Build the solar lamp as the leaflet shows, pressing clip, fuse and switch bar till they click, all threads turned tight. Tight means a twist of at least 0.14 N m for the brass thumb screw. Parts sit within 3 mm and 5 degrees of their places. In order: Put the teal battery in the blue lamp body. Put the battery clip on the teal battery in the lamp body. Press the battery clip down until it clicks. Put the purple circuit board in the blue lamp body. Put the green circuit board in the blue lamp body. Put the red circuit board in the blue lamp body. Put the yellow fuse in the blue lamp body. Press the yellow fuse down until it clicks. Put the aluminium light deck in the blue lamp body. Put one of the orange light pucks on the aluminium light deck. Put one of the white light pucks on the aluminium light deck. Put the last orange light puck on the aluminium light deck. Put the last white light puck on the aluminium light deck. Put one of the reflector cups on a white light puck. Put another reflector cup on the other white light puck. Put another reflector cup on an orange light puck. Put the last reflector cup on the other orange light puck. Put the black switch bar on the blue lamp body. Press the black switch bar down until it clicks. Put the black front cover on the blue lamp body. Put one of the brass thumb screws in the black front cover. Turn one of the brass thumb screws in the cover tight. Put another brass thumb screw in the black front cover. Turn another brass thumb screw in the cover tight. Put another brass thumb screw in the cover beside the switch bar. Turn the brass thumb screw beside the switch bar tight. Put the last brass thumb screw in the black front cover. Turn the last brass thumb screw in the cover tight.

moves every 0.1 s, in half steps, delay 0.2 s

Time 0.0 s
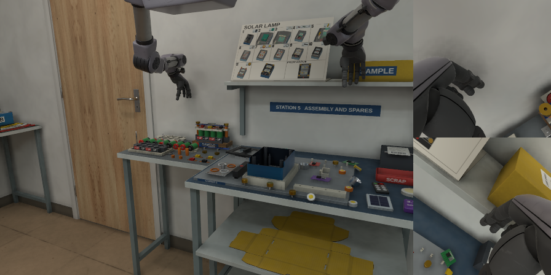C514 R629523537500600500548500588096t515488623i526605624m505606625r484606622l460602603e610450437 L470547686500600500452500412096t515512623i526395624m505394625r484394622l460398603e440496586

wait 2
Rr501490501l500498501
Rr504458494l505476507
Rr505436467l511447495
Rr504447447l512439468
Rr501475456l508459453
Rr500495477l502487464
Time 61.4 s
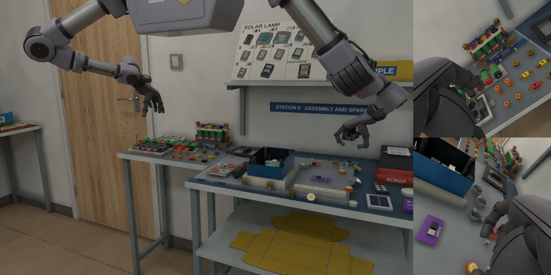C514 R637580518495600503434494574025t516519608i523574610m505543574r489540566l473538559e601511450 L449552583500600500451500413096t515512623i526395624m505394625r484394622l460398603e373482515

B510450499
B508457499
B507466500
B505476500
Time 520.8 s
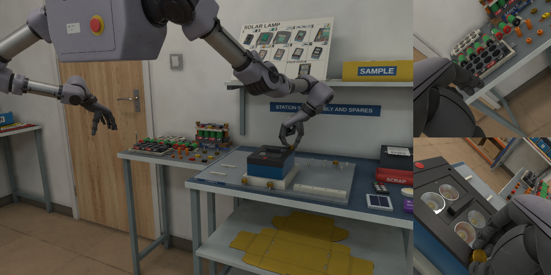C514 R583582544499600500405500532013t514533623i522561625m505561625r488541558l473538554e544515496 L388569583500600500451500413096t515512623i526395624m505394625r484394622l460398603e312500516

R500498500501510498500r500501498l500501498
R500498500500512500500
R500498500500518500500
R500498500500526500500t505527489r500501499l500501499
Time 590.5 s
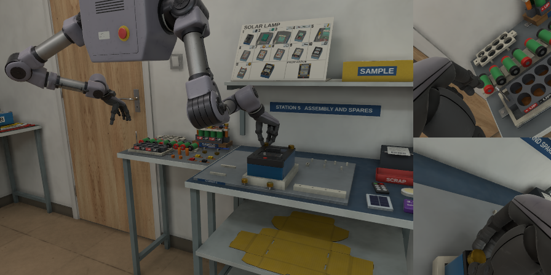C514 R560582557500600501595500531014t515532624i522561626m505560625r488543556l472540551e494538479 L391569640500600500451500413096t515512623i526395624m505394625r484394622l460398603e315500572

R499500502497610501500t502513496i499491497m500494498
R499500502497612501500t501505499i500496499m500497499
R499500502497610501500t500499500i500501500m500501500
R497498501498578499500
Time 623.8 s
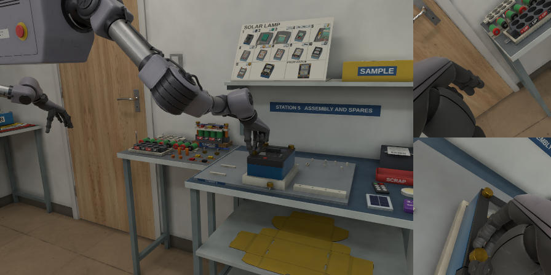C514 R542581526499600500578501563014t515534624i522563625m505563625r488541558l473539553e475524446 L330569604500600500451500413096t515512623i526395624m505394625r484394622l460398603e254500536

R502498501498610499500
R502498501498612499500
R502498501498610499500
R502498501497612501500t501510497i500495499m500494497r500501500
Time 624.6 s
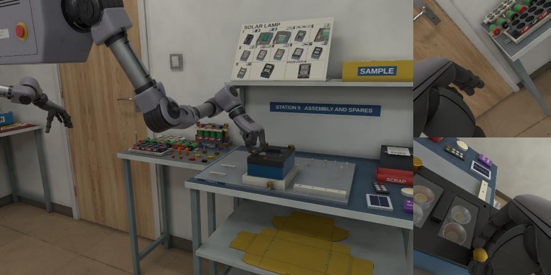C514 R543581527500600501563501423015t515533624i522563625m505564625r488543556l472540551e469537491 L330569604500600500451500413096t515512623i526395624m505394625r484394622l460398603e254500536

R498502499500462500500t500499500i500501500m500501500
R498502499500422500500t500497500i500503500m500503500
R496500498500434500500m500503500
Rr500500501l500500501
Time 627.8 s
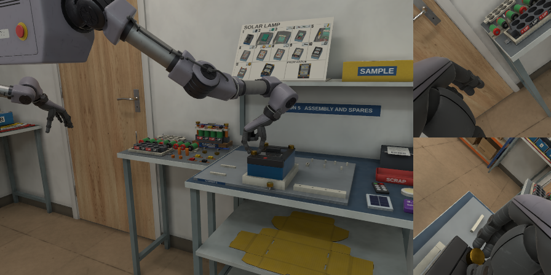C514 R543581526501600499413501550017t515530624i522564626m505560626r489540566l473538560e496515481 L330569604500600500451500413096t515512623i526395624m505394625r484394622l460398603e254500536

R496500498502612501500t501509497i499493498m500493496r500501498l500500498
R496500498502612501500t502514495i499491498m500489495r500500497
R496500498504604502500t502515495i499491498m500489495l500500497
R496500500504594500500t503515495r500500497
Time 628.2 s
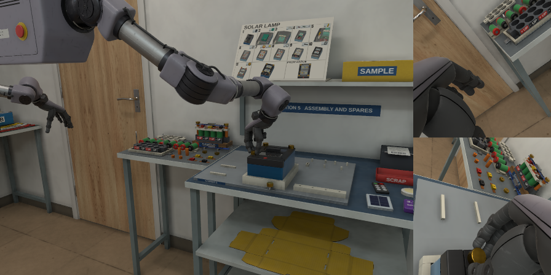C514 R543581526501600498473502596015t514532624i522563625m505561626r489540565l473538559e492511451 L330569604500600500451500413096t515512623i526395624m505394625r484394622l460398603e254499536

R496500500503590499500r500500497l500500498
R496498503503588499500l500500498
R496498503503592499500r500500497l500500498
R496498503501598498500l500500498
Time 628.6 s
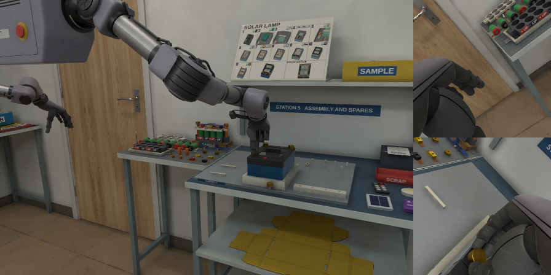C514 R543581526500600499538501593014t514532624i522562626m505560626r489540561l473538556e485513441 L330569604500600500451500413096t515512623i526395624m505394625r484394622l460398603e254500536

R496498503501606498500
R498498504501612498500r500501497l500501498
R498498504500614500500
R498498504500614500500
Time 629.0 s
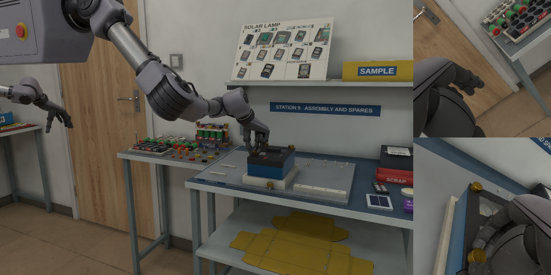C514 R543581526500600500588500547014t515533624i522563626m505561626r489540559l473538554e472528449 L330569604500600500451500413096t515512623i526395624m505394625r484394622l460398603e254500536

R498498504500612500500i499492497r500501499l500501498
R500498504498614499500
R500498504498614499500t502510497i499494498m500492497
R500498504498612499500t500504499i500498500m500497499l500500501
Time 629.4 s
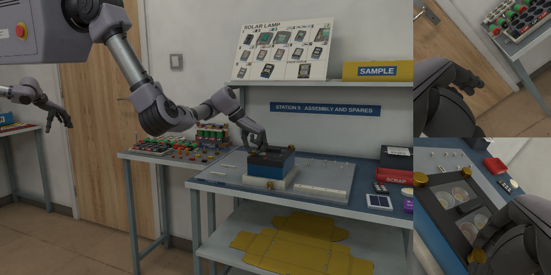C514 R543581526500600501596501471014t515533624i522563626m505560626r488542556l472539552e466538473 L330569604500600500451500413096t515512623i526395624m505394625r484394622l460398603e254500536

R500498504497604501500t499500500i500501500m500501500r500499500
R498498504497568501500t500499500i500501500l500499501
R499498502500520500500i500501500m500501500
R498500499500462500500t501499500i500501500
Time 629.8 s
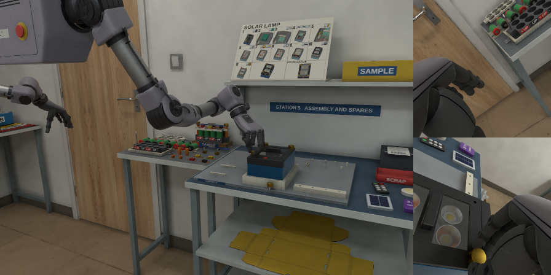C514 R543581527500600500551500414017t514531624i522564626m505562626r488542556l472539552e470536493 L330569604500600500451500413096t515512623i526395624m505394625r484394622l460398603e254500536

R498500499500418500500t500497500i500503500m500502499
R498500499500396500500t500495500i500505500m500506499r500500503l500500502
R500500500500392500500t500496500i500503499m500506498r500499505l500499505
R500500500500390500500m500504499r500500507
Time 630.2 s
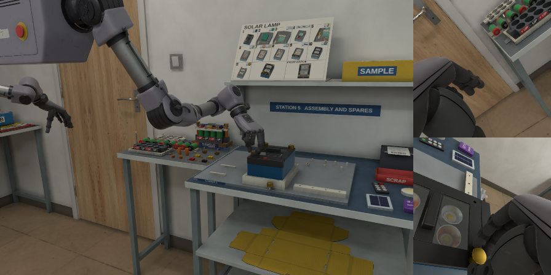C514 R542581527500600500576500435021t515530624i522566626m505564626r488541556l473538552e466539481 L330569604500600500451500413096t515512623i526395624m505394625r484394622l460398603e254500536

R498500499500388500500i500499500m500501500r500499506l500499505
R499500497502390501500m500499500r500500505l500500503
R501500498502390501500
R501498498502388501500m500499500
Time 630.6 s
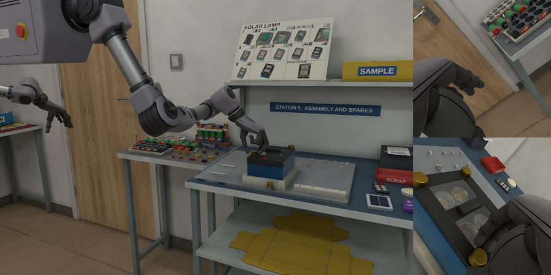C514 R542581527500600499600500507027t515527624i522568625m505569625r489540564l473537558e469533457 L330569604500600500451500413096t515512623i526395624m505394625r484394622l460398603e254499536

R501498498504392502500
R501498498504400502500
R504500497502408501500
R503500499501410503500
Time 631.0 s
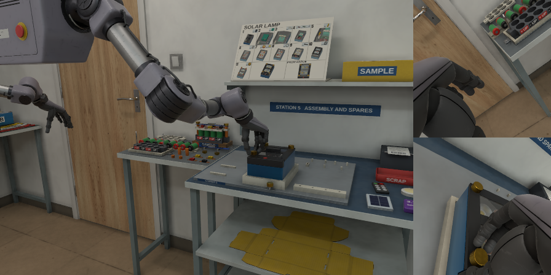C514 R542581526500600499566501575026t515526624i522568626m505568625r489540566l473538559e481517442 L330569604500600500451500413096t515512623i526395624m505394625r484394622l460398603e254499536

R505498498501412503500
R504496500501412503500
R503498499501404503500
R501498503501394503500
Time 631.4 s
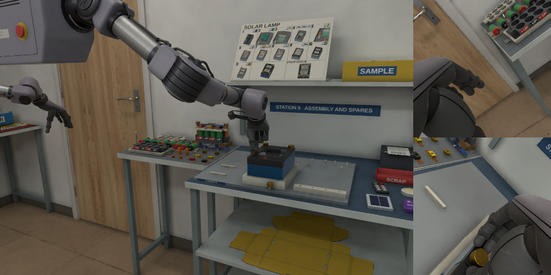C514 R543582526501600499509501600026t515526624i522568626m505568625r489540566l473538559e490510446 L330569604500600500451500413096t515512623i526395624m505394625r484394622l460398603e254500536

R501498503501390503500
R500498504501396503500
R498498504498432504500
R496496503498472504500
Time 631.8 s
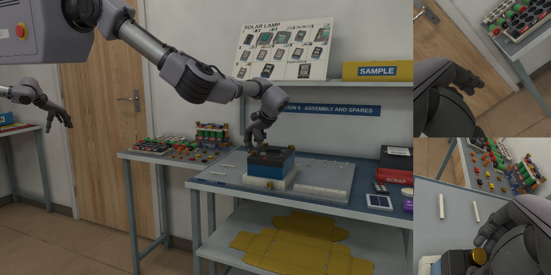C514 R543582526501600500440501580026t515526624i522568626m505568625r489540566l473538559e495515469 L330569604500600500451500413096t515512623i526395624m505394625r484394622l460398603e254500536

hold
hold
R502502501498458499500i500497500m500499501
R502502501498420499500t500503501i499494500m500496501
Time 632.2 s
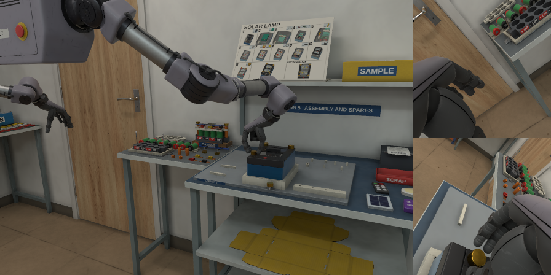C514 R543581526500600500425500566026t515526624i522568626m505568625r489540566l473538559e495515475 L330569604500600500451500413096t515512623i526395624m505394625r484394622l460398603e254500536

R498496508499432502500m500495500
R498496504499480502500t500504500i499494499m500494499
R501502494498538499500t500505500i500498500m500494500
R501502494498582499500t500501500m500495500
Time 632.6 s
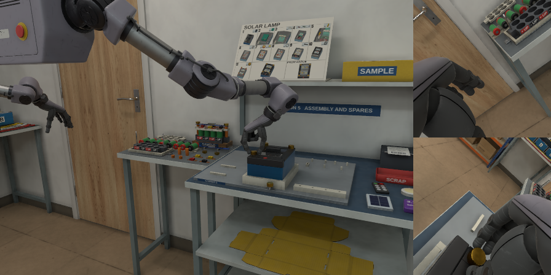C514 R543581527500600500406500533020t515529625i522563626m505564626r489540566l473538559e496513492 L330569604500600500451500413096t515512623i526395624m505394625r484394622l460398603e254500536

R499500497500606500500m500498500
R498498499502612501500t501506498i500494498m500497498
R498498499502614501500t501513496i499491497m500494496r500500497l500500498
R498498499502612501500t502517494i499489496m500491495
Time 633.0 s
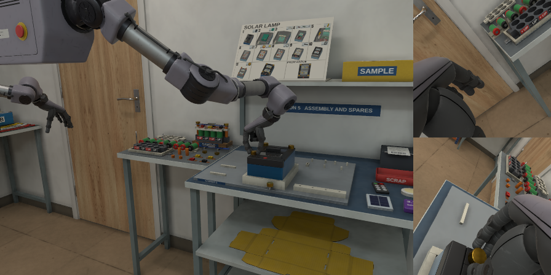C514 R543582526501600499437502578018t515530625i522563626m505562626r489540566l473538559e494515465 L330569604500600500451500413096t515512623i526395624m505394625r484394622l460398603e254499536

R498498499503604499500i499490497m500491496r500500497l500500497
R497498501503596499500r500500497
R497498501503588499500l500500498
R496496503504590497500r500500497l500500498
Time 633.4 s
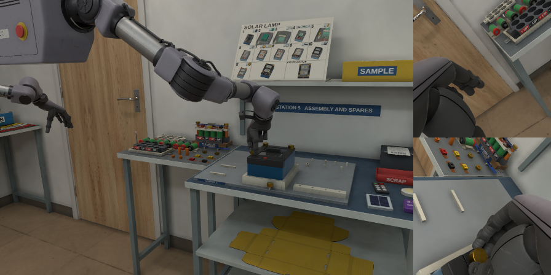C514 R543582526500600498507502600014t514533624i522562626m505562625r489540563l473538557e489510445 L330569604500600500451500413096t515512623i526395624m505394625r484394622l460398603e254499536

R496496503504592497500t503514496r500501497l500500498
R498496504503600499500
R500496504503606499500r500501497l500501498
R498496504501612498500
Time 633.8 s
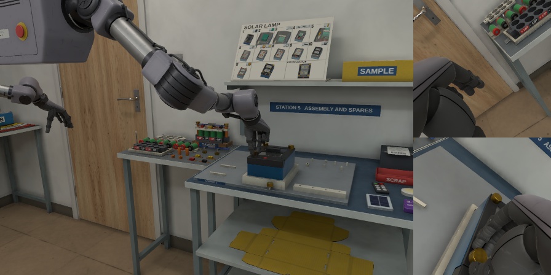C514 R542582526499600499565501576014t514533624i522562626m505562626r488541559l473538554e479520443 L330569604500600500451500413096t515512623i526395624m505394625r484394622l460398603e254500536

R498496504499612497500
R501496503498612499500i499489496r500501499l500501498
R501496503500610500500
R501496503500610500500
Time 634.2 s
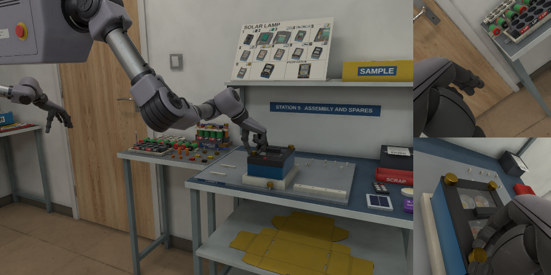C514 R542582526500600500600500509014t515533624i522562626m505562626r488542557l473539553e467535461 L330569604500600500451500413096t515512623i526395624m505394625r484394622l460398603e254500536

R501496503498612499500t501511497i499492498m500493497l500501500
R500496504498612499500t500504499i500497499m500498499l500500501
R500496504498606499500t500500499i500501500m500501500
R499496502497568501500t500499500
